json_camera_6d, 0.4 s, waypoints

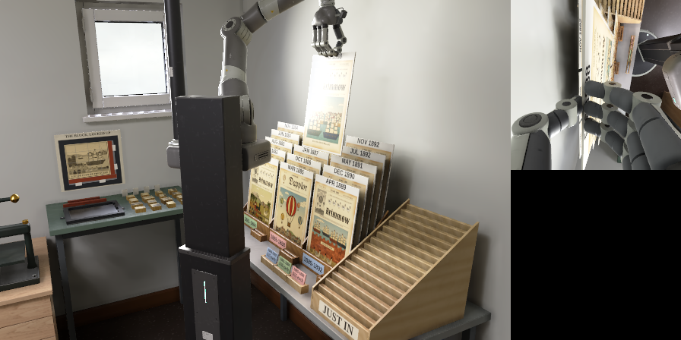R 286 -445 1714, 10 96 25, -89 20 -41, 0, tips 0 -27 176, 30 -7 167, 0 -7 167, -30 -7 167. Base. Camera 820, -3 -97 -23
{"arm": {"position": [0.286, -0.445, 1.714], "rotation": [0.443, 0.184, -0.877, -0.891, 0.197, -0.409], "gripper": 0.000, "thumb": [0.000, -0.027, 0.176], "index": [0.030, -0.007, 0.167], "middle": [0.000, -0.007, 0.167], "ring": [-0.030, -0.007, 0.167]}, "base": [0.000, 0.000, 0.000]}

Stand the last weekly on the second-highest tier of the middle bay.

{"arm": {"position": [0.287, -0.509, 1.815], "rotation": [0.444, 0.192, -0.875, -0.892, 0.185, -0.412], "gripper": 0.000, "thumb": [0.000, 0.000, 0.165], "index": [0.030, -0.020, 0.157], "middle": [0.000, -0.020, 0.157], "ring": [-0.030, -0.020, 0.157]}, "base": [0.000, 0.000, 0.000]}
